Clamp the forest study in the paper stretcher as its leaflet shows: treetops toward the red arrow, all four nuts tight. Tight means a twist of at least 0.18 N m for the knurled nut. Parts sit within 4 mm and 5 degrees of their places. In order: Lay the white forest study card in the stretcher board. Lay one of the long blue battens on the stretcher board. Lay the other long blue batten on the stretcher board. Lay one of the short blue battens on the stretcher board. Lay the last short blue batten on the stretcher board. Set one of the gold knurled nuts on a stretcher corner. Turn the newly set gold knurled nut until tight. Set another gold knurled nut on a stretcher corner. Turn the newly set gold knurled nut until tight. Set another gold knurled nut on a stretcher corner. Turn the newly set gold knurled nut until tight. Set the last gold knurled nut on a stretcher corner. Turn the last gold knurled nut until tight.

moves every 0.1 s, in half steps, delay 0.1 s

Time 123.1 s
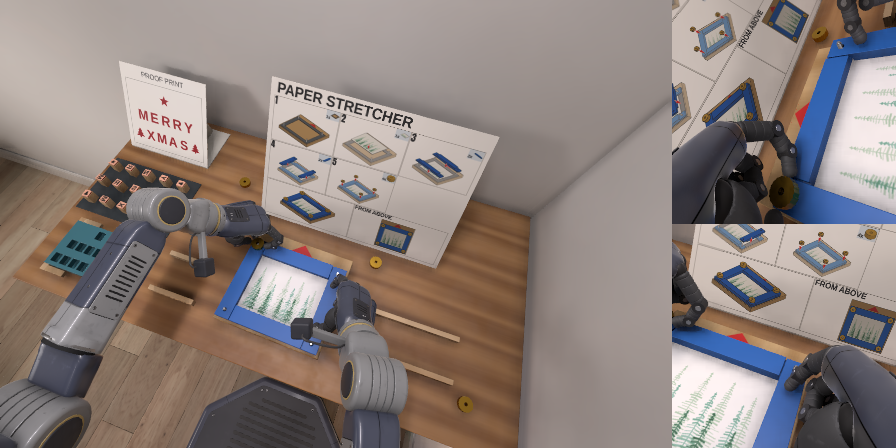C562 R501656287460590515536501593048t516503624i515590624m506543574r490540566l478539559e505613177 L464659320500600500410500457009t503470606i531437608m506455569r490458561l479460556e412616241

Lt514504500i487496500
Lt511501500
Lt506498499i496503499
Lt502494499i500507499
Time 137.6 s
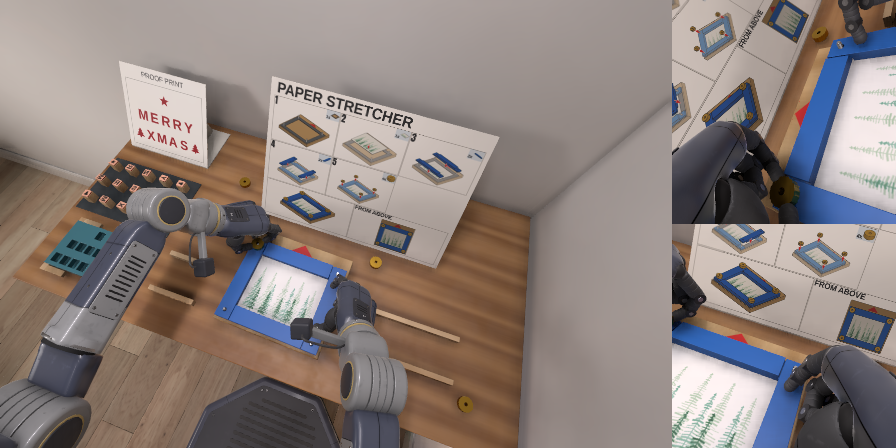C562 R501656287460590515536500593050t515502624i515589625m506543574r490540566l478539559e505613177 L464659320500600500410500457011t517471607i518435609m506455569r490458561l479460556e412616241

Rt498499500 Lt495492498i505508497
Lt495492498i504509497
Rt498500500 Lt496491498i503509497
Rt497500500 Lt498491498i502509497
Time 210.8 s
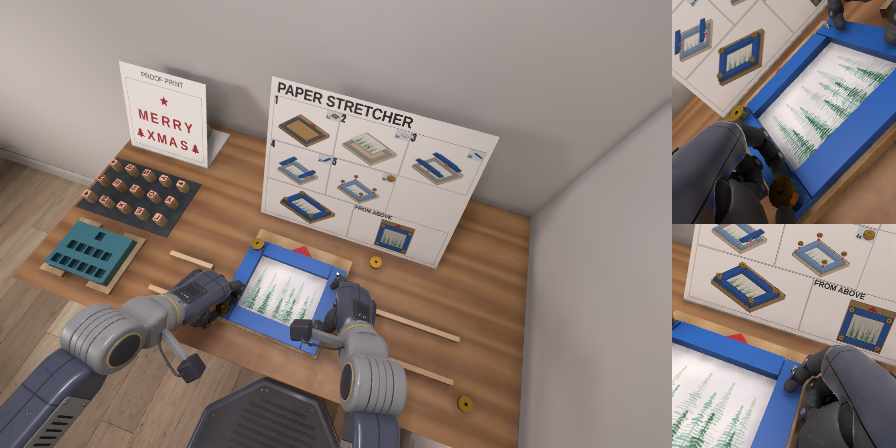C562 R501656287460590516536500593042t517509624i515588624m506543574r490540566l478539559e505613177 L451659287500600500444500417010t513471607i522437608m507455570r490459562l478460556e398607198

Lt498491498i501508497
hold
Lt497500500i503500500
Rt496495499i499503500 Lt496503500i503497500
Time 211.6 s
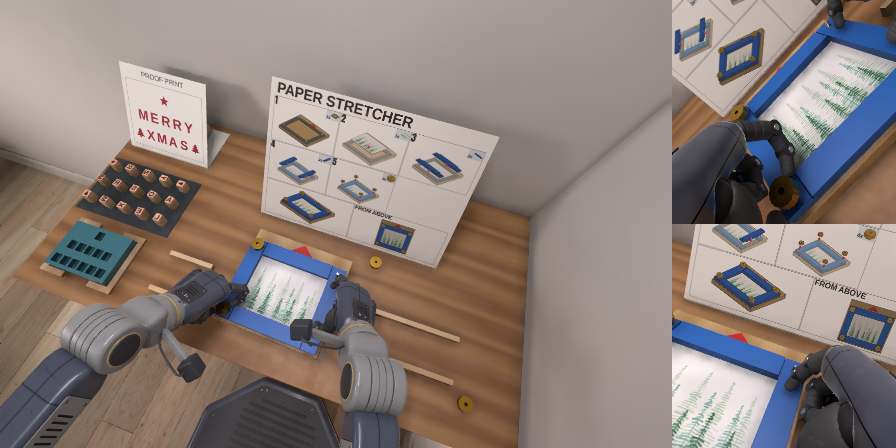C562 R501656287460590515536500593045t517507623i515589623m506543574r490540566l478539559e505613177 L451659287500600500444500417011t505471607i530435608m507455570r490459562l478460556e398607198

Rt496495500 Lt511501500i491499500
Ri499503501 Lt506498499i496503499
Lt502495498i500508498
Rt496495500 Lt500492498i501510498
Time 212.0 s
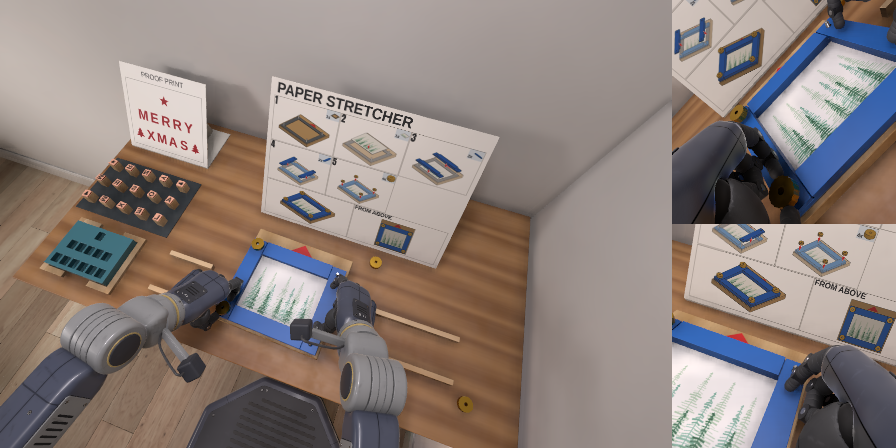C562 R501656287460590515536500593046t516506623i515589624m506543574r490540566l478539559e505613177 L451659287500600500444500417015t518473607i518432608m507455570r490459562l478460556e398607198

Lt499493498
Lt498494499
Rt496497500 Lt497493498i502506497
Rt495497500 Lt496493498i503507497
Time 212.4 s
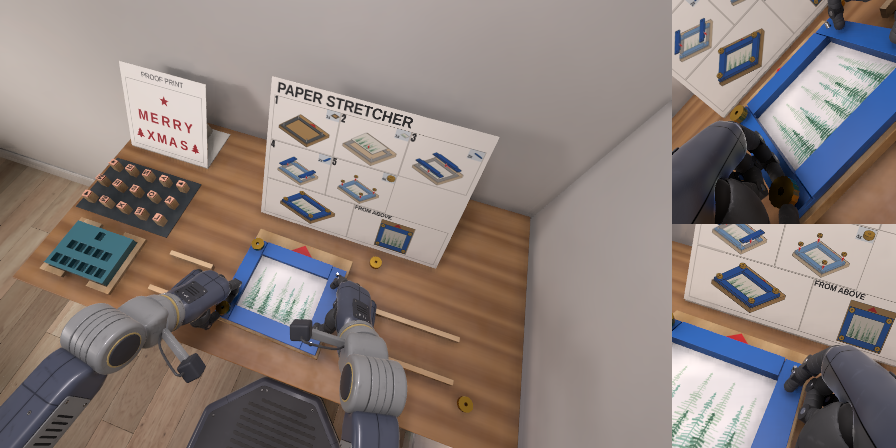C562 R501656287460590516536500593048t516504623i515589625m506543574r490540566l478539559e505613177 L451659287500600500444500417011t517472607i518436608m507455570r490459562l478460556e398607198

Rt496497500i500503499 Lt496492497i504507497
Lt496492497i504508497
Rt497497500 Lt497491498i504508498
Lt497491498i502509497
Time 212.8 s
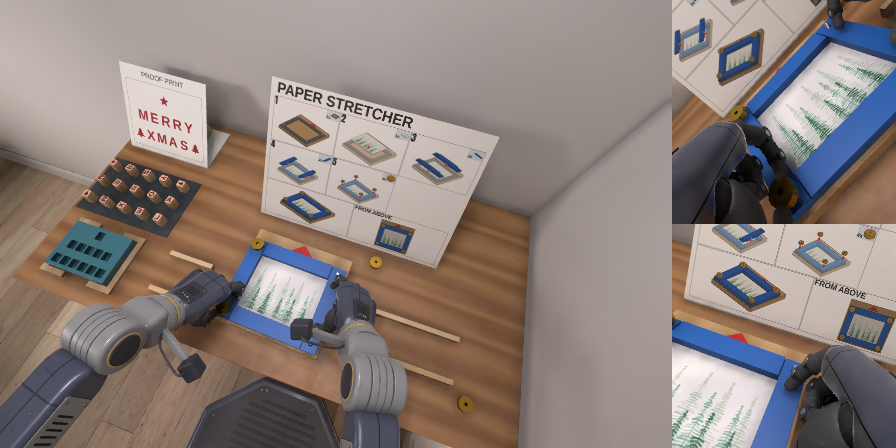C562 R501656287460590515536501593048t516503624i515590624m506543574r490540566l478539559e505613177 L451659287500600500444500417009t511470607i524437608m507455570r490459562l478460556e398607198

Li501508497
Rt498497500i499502500 Lt497499500i502501500
Rt497498500 Lt496502500i503498500
Lt497503500i502497500
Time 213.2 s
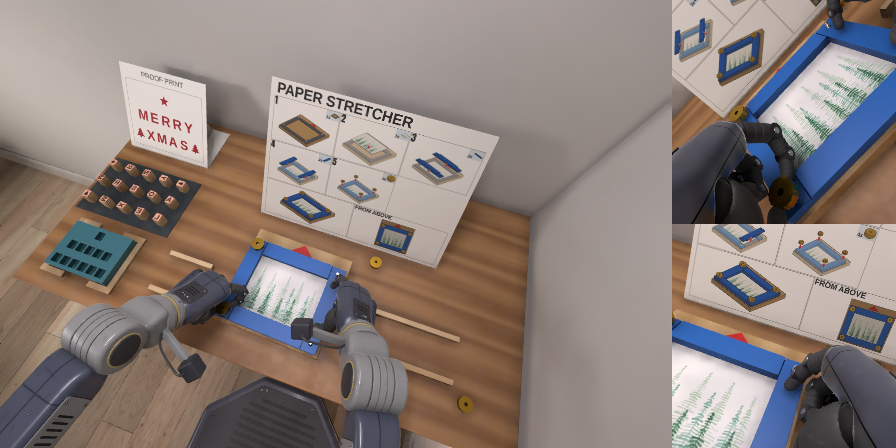C562 R501656287460590515536501593048t516503624i515590624m506543574r490540566l478539559e505613177 L451659287500600500444500417006t506468607i529439608m507455570r490459562l478460556e398607198

Lt501503499i499496499
Lt508504500i494495500
Lt512504500i489496500
Lt512503500i489497500
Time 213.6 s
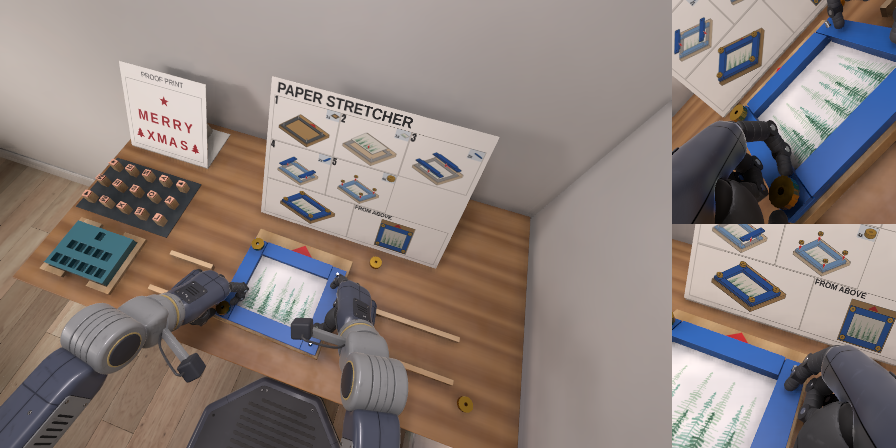C562 R501656287460590515536501593048t516504624i515590624m506543574r490540566l478539559e505613177 L451659287500600500444500417013t509472607i526433608m507455570r490459562l478460556e398607198

Lt507499499i493501499
Ri499501500 Lt503496499i498506499
Lt501492498i501509498
Lt499492498i501509498
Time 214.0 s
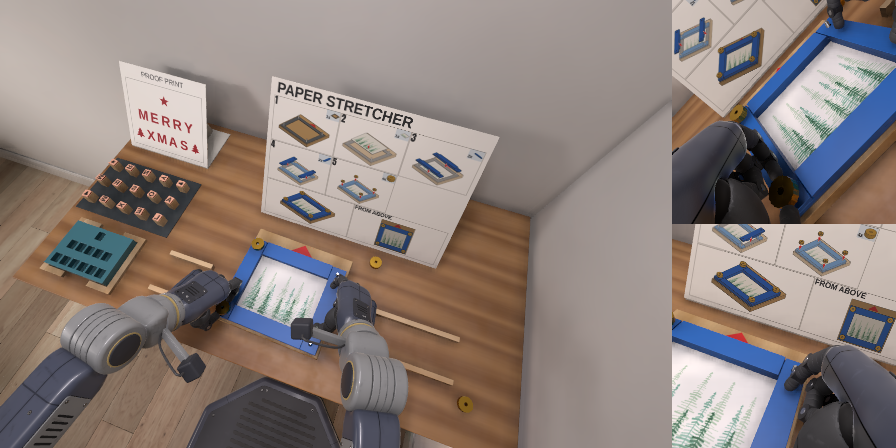C562 R501656287460590515536501593048t516504624i515590624m506543574r490540566l478539559e505613177 L451659287500600500444500417013t518473606i518435607m507455570r490459562l478460556e398607198

Li501507498
Ri498501500 Lt498493498i502506498
Lt497493498i503507498
Lt496493498i504507498
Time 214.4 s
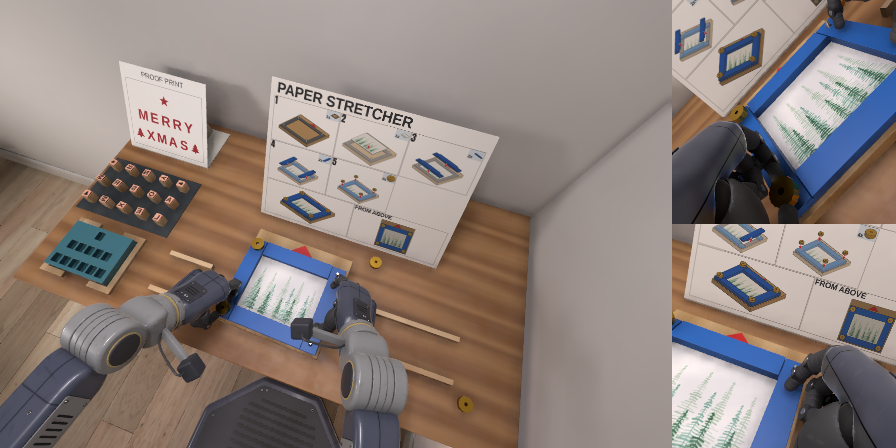C562 R501656287460590515536501593048t516504624i515590624m506543574r490540566l478539559e505613177 L451659287500600500444500417011t516471607i518436608m507455570r490459562l478460556e398607198

Rt497499499 Lt496492498i504508497
Lt497492498i504508497
Rt498499499 Lt498491498i503508497
Rt497499500 Lt499491498i501508497
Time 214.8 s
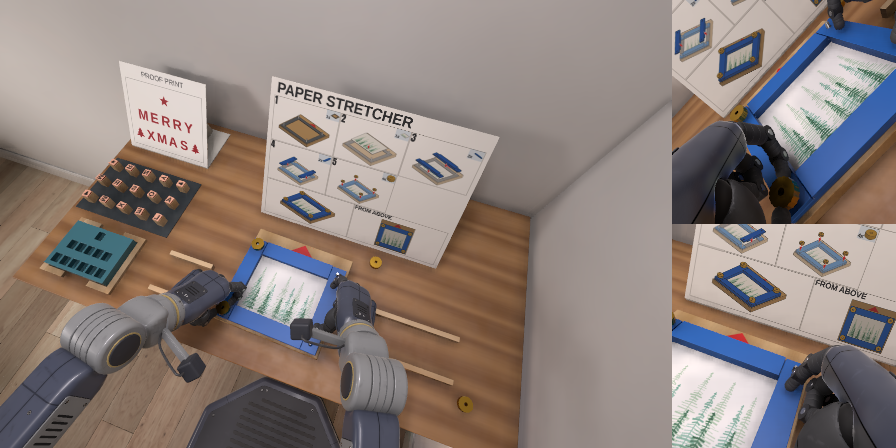C562 R501656287460590515536500593049t515503623i515590624m506543574r490540566l478539559e505613177 L451659287500600500444500417009t510470607i525438608m507455570r490459562l478460556e398607198

Lt497498500i502502500
Rt497500500i499500500 Lt497501500i503499500
Lt496503500i503498500
Rt497500500 Lt499503499i500497499
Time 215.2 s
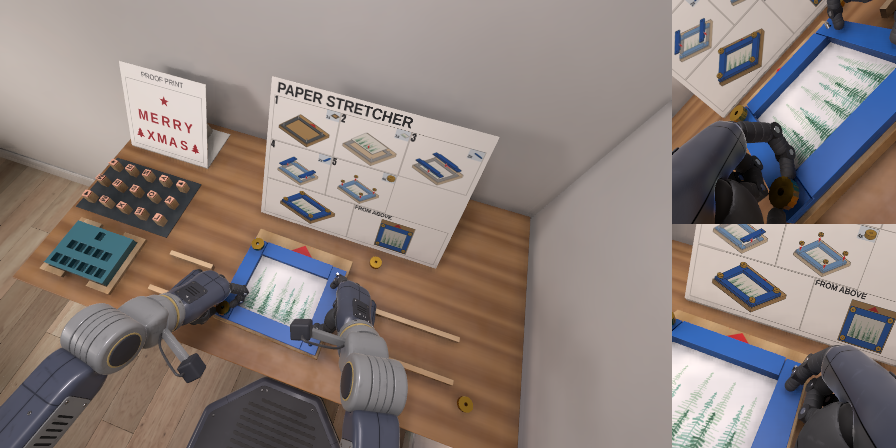C562 R501656287460590515536501593048t515503623i515590624m506543574r490540566l478539559e505613177 L451659287500600500444500417008t506469607i530438608m507455570r490459562l478460556e398607198

Lt505503500i496495500
Lt511503500i490495500
Ri500499501 Lt513503500i488496500
Lt509501500i491500500
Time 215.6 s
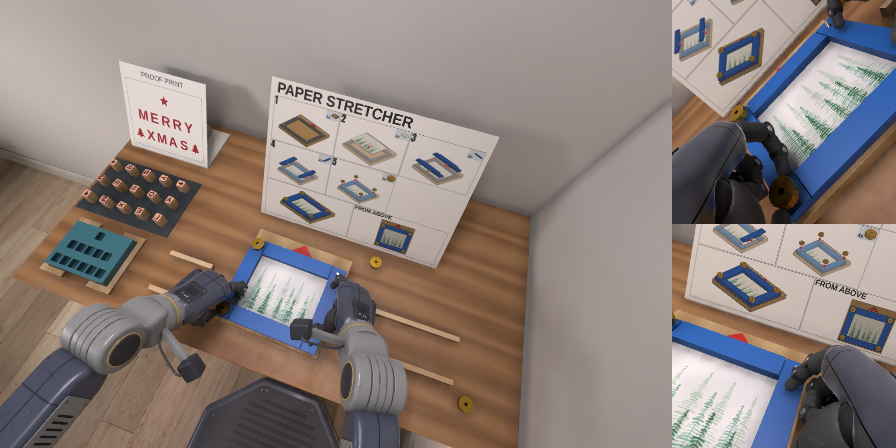C562 R501656287460590515536501593048t515503623i515590624m506543574r490540566l478539559e505613177 L451659287500600500444500417014t512473607i523432608m507455570r490459562l478460556e398607198

Rt498500501 Lt505498499i497504499
Lt501494499i500508499
Lt500492498i501509498
Rt498500500 Lt498493498i501507498
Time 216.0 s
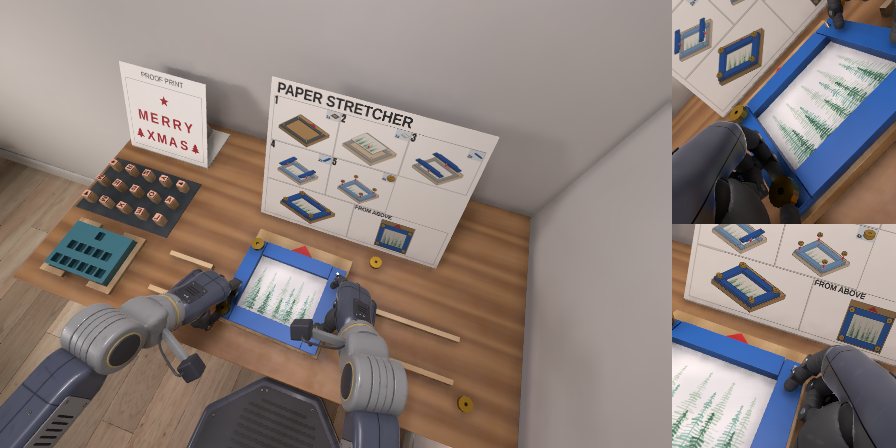C562 R501656287460590515536501593048t516504624i515589625m506543574r490540566l478539559e505613177 L451659287500600500444500417012t518472606i518436608m507455570r490459562l478460556e398607198

hold
Rt497500500 Lt497493498i502506497
Ri499500500 Lt497493498i504507497
Lt496492498i505507498
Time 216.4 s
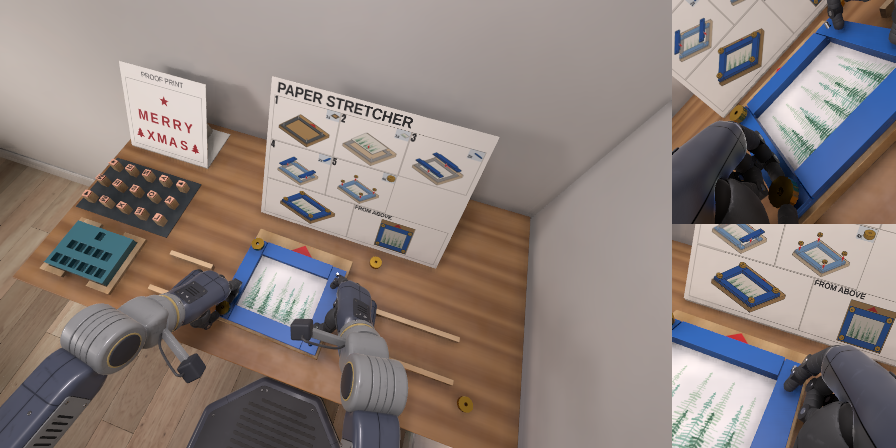C562 R501656287460590515536500593048t516504624i515589625m506543574r490540566l478539559e505613177 L451659287500600500444500417011t516471607i518436608m507455570r490459562l478460556e398607198

Ri499500499 Lt496492498i505508498
Lt496491498
Li501508497
Ri499499500 Lt499491498i500508497
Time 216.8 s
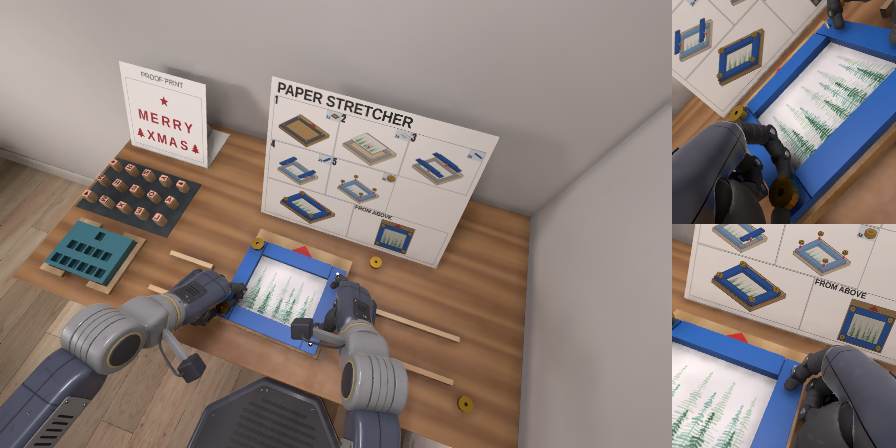C562 R501656287459590514536501593048t516504624i515590624m506543574r490540566l478539559e505613177 L451659287500600500444500417008t509469607i526438608m507455570r490459562l478460556e398607198

Rt498501499 Lt497500500i503501500
Lt496502500i503498500
Rt497501499 Lt498503499i502496499
Lt502503499i498495499
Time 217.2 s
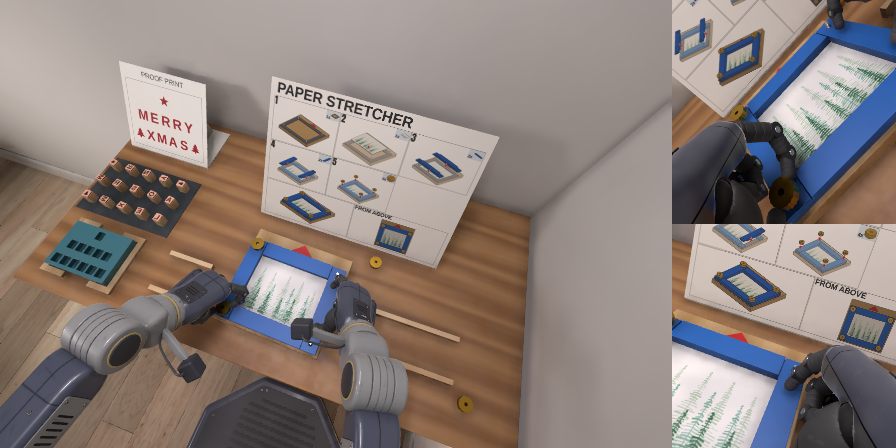C562 R501656287460590515536501593048t516503623i515590624m506543574r490540566l478539559e505613177 L451659287500600500444500417008t505469607i530438608m507455570r490459562l478460556e398607198

Rt498501500 Lt508504500i492495500
Ri499498501 Lt512504500i488496500
Lt511502500i490498500
Lt507499500i495502500
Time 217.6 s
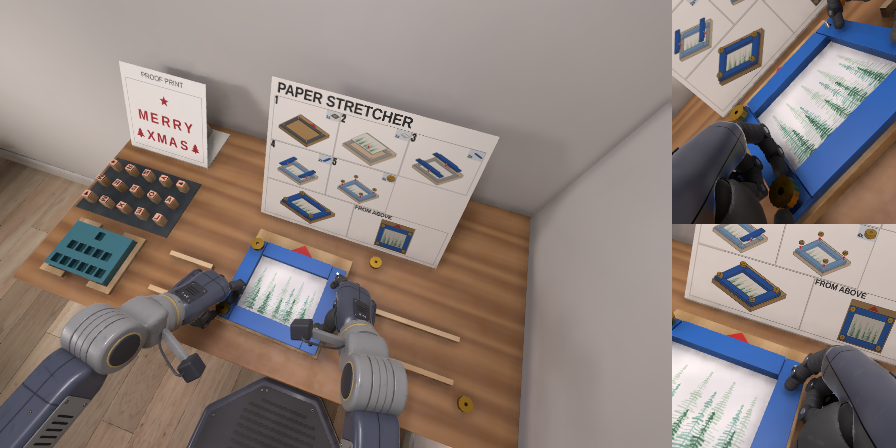C562 R501656287460590515536501593048t516504623i515590624m506543574r490540566l478539559e505613177 L451659287500600500444500417015t514474606i521432608m507455570r490459562l478460556e398607198

Lt503495499i499506499
Ri499498500 Lt501492498i501509498
Lt499493498i501508498
Lt498493498
Lt497493498i502507498
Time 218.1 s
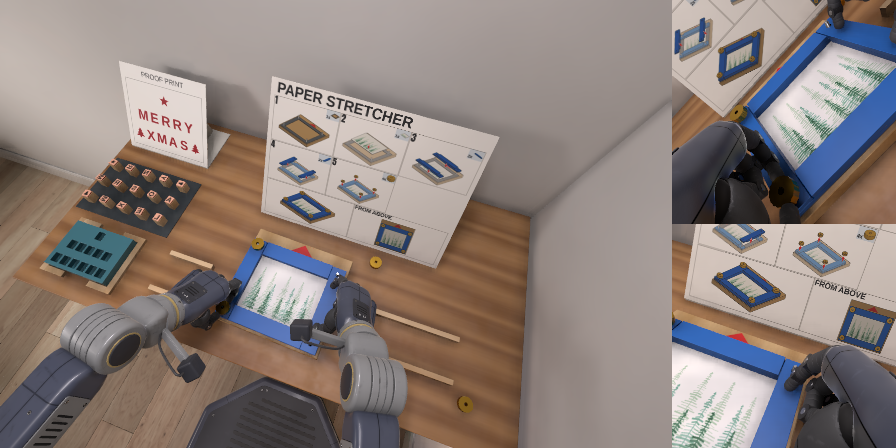C562 R501656287460590515536500593048t516504623i515590624m506543574r490540566l478539559e505613177 L451659287500600500444500417011t518472606i518436608m507455570r490459562l478460556e398607198

Lt497493498i503507497
Ri498497500 Lt496493498i504507497
Rt498502500 Lt496492498i504508497
Lt496491498i504509498
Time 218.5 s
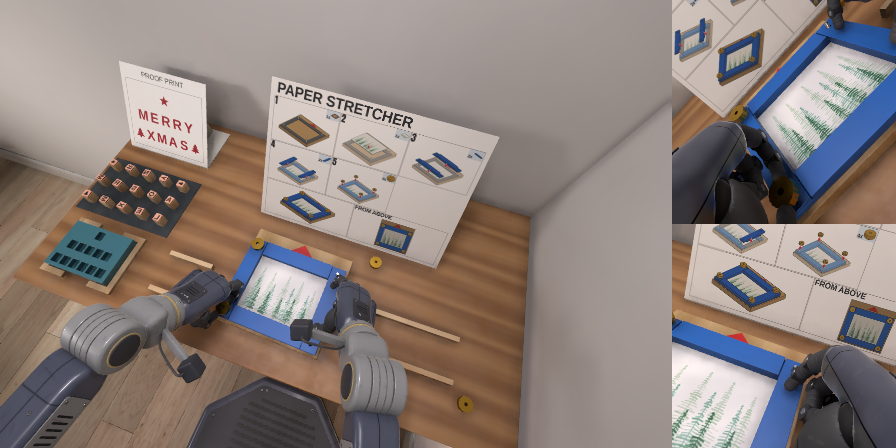C562 R501656287460590515536500593048t516504623i515590624m506543574r490540566l478539559e505613177 L451659287500600500444500417010t514471607i521436608m507455570r490459562l478460556e398607198

Ri499497500 Lt497491498
Li501509497
Rt499503500 Lt498499500i502502499
Lt497502499i503499499
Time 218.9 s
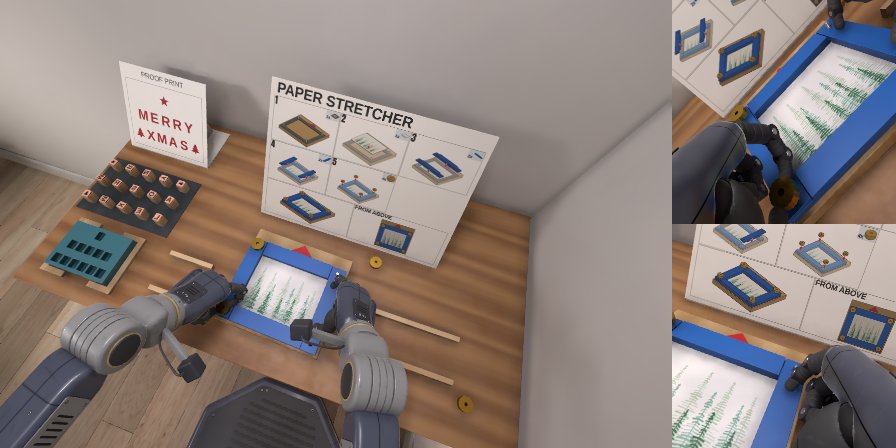C562 R501656287460590515536500593048t516504623i515590624m506543574r490540566l478539559e505613177 L451659287500600500444500417006t507468607i527439609m507455570r490459562l478460556e398607198

Lt497503499i503497499
Rt499504500i499496500 Lt500503500i499496500
Lt506503500i494495500
Rt499505501 Lt511503500i489495500
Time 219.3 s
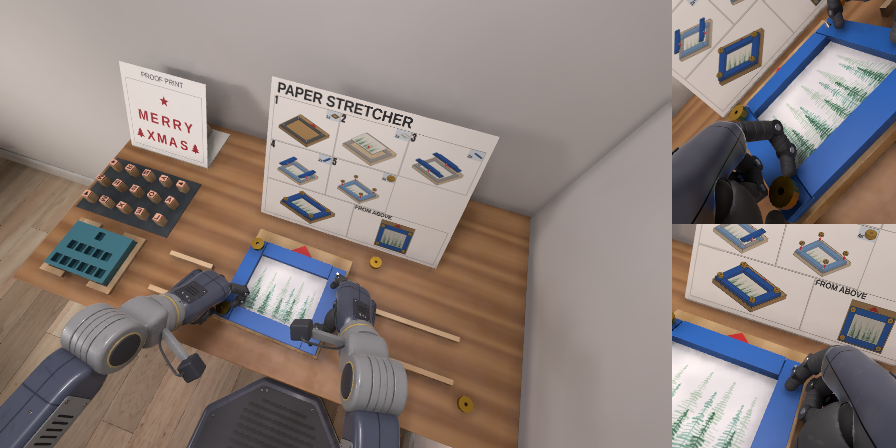C562 R501656287460590515536500593048t516504623i515590624m506543574r490540566l478539559e505613177 L451659287500600500444500417010t505471606i531436608m507455570r490459562l478460556e398607198

Lt513503500i489497500
Lt509500500i493501500
Rt497506500 Lt504497499i498505499
Rt498506500i499495501 Lt500493498i500509498
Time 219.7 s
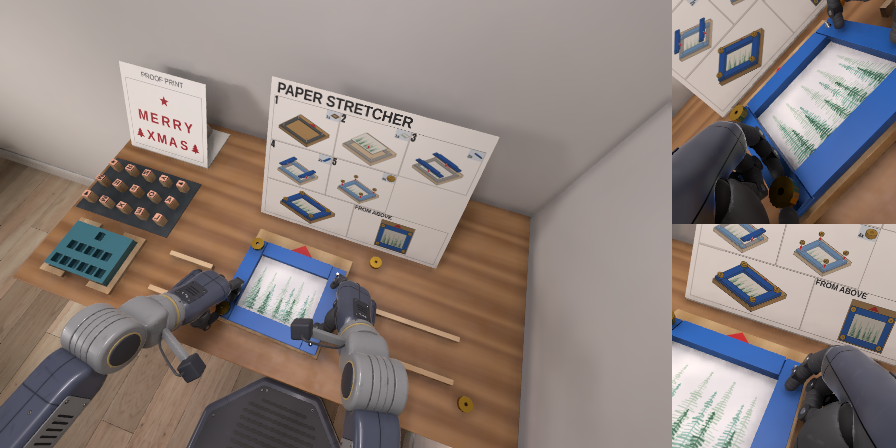C562 R501656287460590514536501593048t516504624i515590624m506543574r490540566l478539559e505613177 L451659287500600500444500417016t518474606i518432608m507455570r490459562l478460556e398607198

Rt499506500 Lt500492498i501509498
Lt498493499
hold
Rt497505500 Lt497493498i503507497
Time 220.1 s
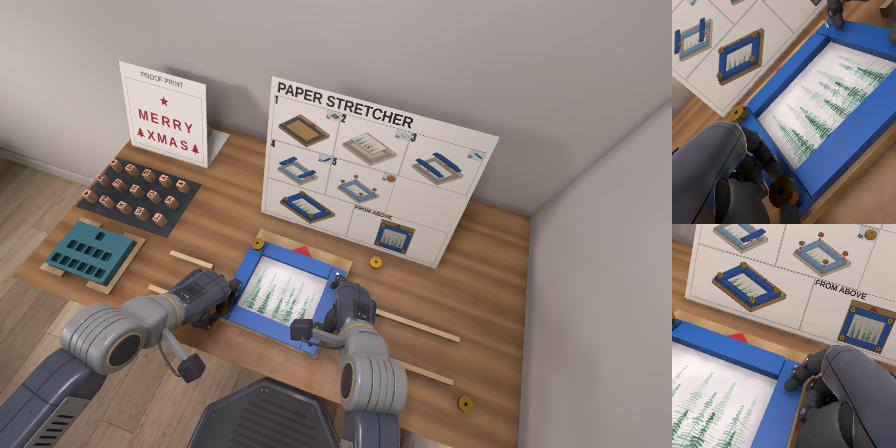C562 R501656287460590515536500593047t516505624i515590624m506543574r490540566l478539559e505613177 L451659287500600500444500417011t518472607i518436608m507455570r490459562l478460556e398607198

Rt498505500 Lt496493497i504507497
Rt498505500 Lt495492497i504507497
Rt497505500 Lt496492498i504508497
Rt499505500 Lt497491498i503508497
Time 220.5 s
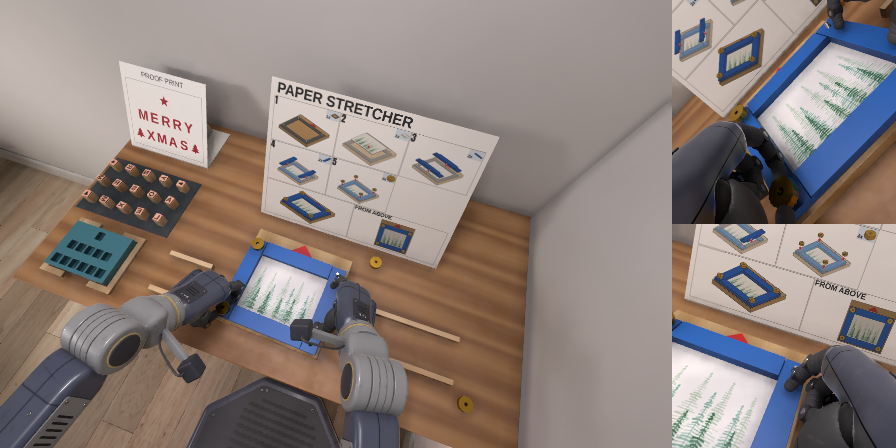C562 R501656287460590515536500593046t516505624i515589624m506543574r490540566l478539559e505613177 L451659287500600500444500417010t513471607i522436608m507455570r490459562l478460556e398607198

Rt498505500i500495500 Lt498491498i502508497
Rt499505500
Lt497501500i503500500
Lt496503500i503497500
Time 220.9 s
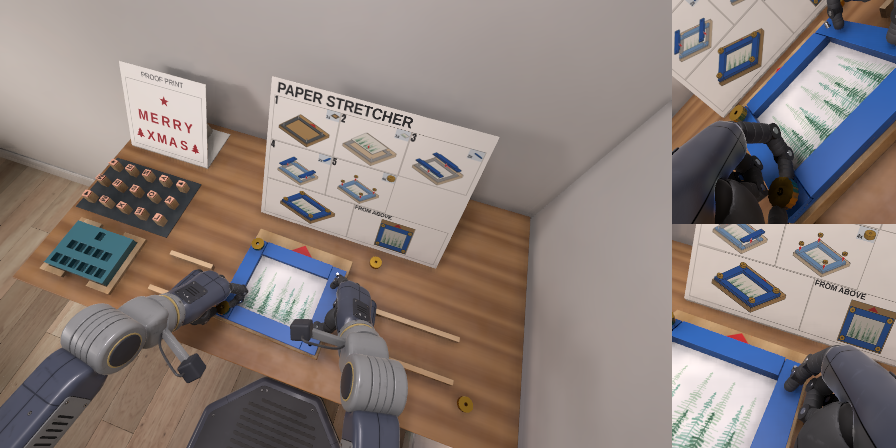C562 R501656287460590515536500593045t517506624i515589624m506543574r490540566l478539559e505613177 L451659287500600500444500417006t507468607i528439608m507455570r490459562l478460556e398607198

Ri499495500 Lt498503500i502497500
Lt503504500i497495500
Lt509504500i491495500
Lt513503500i488496500
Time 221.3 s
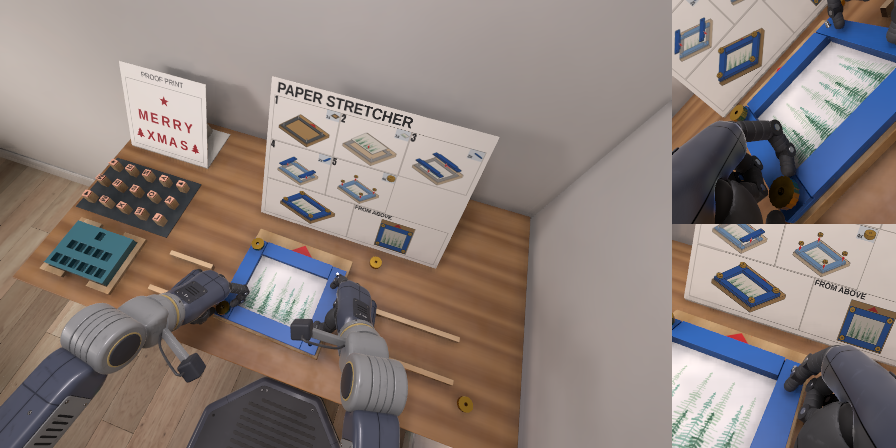C562 R501656287460590515536500593045t517507624i515589624m506543574r490540566l478539559e505613177 L451659287500600500444500417011t505471607i530436608m507455570r490459562l478460556e398607198

Li490499500
Lt506498499i496503499
Lt502495499i500507499
Lt500492498i501509498
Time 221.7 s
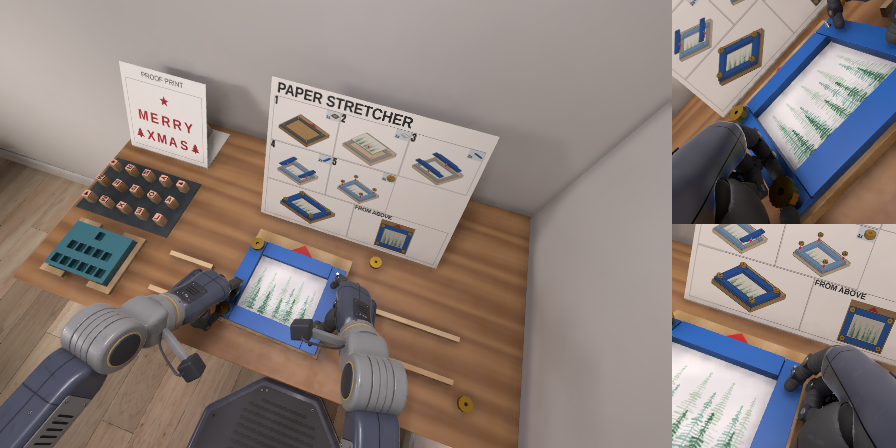C562 R501656287460590515536500593044t517507624i515589624m506543574r490540566l478539559e505613177 L451659287500600500444500417015t518474607i517433608m507455570r490459562l478460556e398607198

Lt499493498i501508498
Rt498503500 Lt498493498
Lt498493498i502507498
Lt497493498i503507498
Lt496492498i504507498
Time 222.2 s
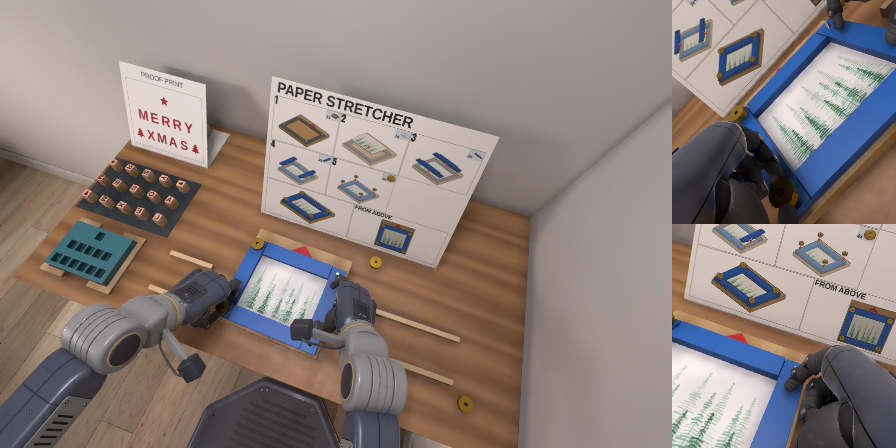C562 R501656287460590515536500593044t517507624i515589624m506543574r490540566l478539559e505613177 L451659287500600500444500417011t517471607i518436608m507455570r490459562l478460556e398607198

Lt495492498i504508497
Lt496491498i504508497
Rt497502500 Li502509497
Lt499491497i501508497
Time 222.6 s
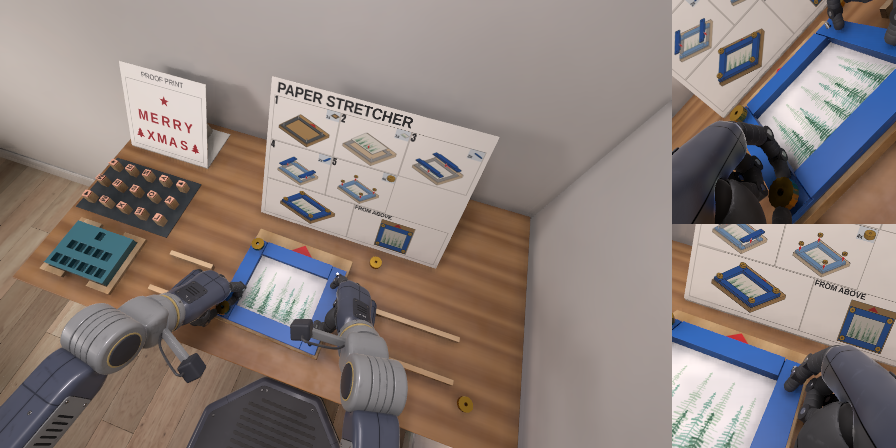C562 R501656287460590515536500593044t517508624i515589624m506543574r490540566l478539559e505613177 L451659287500600500444500417009t510470607i525437608m507455570r490459562l478460556e398607198

Ri498496501 Lt497499500i502501500
Lt496502500i503498500
Li502497500
Ri499497500 Lt501503499i499496499
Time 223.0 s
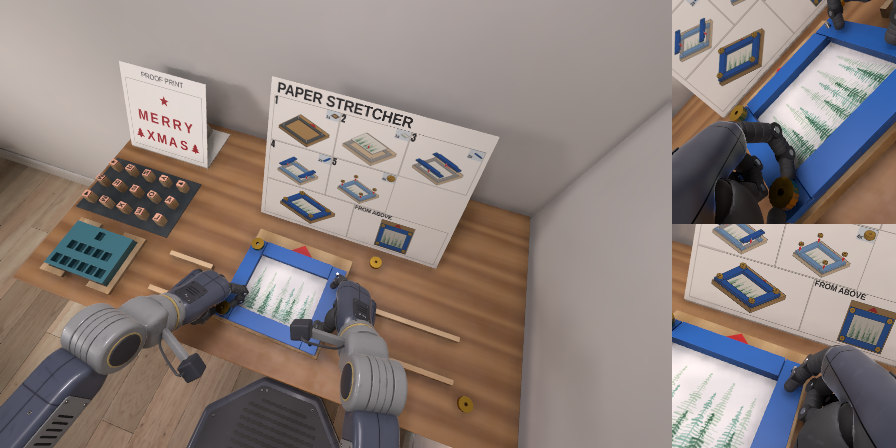C562 R501656287460590516536500593044t517508624i515589624m506543574r490540566l478539559e505613177 L451659287500600500444500417007t506469607i529438608m507455570r490459562l478460556e398607198

Lt507504499i493495499
Lt512504500i489496500
Rt497501500 Lt512503500i489497500
Lt508499500i494501500
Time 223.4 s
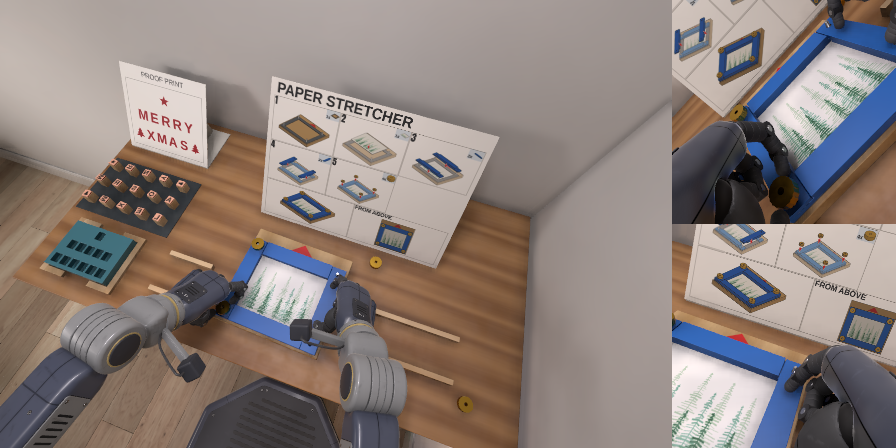C562 R501656287460590516536500593044t517508624i514589624m506543574r490540566l478539559e505613177 L451659287500600500444500417014t511473606i524433608m507455570r490459562l478460556e398607198

Lt503496499i498506499
Lt501492498i501509498
Ri500497500 Lt499492498i502509498
Li501507498
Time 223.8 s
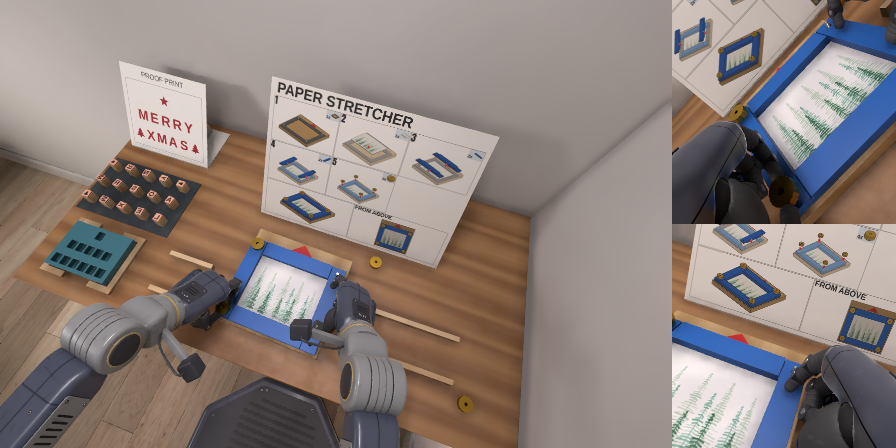C562 R501656287460590516536500593044t517508624i514589624m506543574r490540566l478539559e505613177 L451659287500600500444500417012t518472606i518435608m507455570r490459562l478460556e398607198

Lt498493499i502507498
Lt497493498i502507497
Rt497500500 Lt496493498i504507498
Lt496492497i504508497
